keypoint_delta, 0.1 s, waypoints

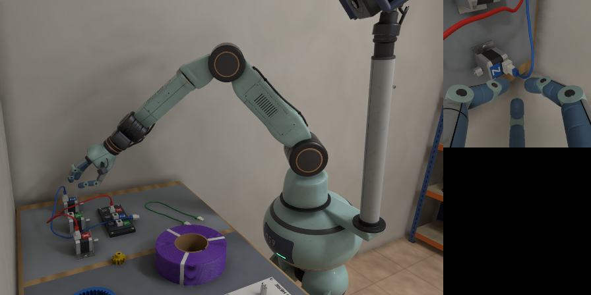R -432 434 986, -70 71 -7, -71 -68 16, 22, tips 0 -19 147, 16 9 147, -17 10 147. Base. Camera 552, 2 29 96, 100 -6 0

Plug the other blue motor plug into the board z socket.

R510479500495496501502502500t500500500i500500500m501500500 B500500500
